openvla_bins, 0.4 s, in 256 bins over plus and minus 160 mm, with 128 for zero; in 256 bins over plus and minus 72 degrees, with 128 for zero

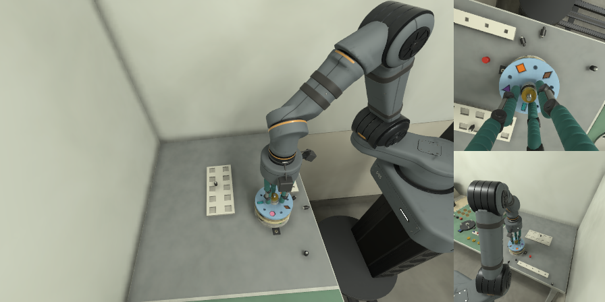R 149 142 668, 8 66 74, 88 31 -37, 34. Base. Camera 711, -9 -66 -74

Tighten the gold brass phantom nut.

128 128 128 121 72 65 67 128 128 128
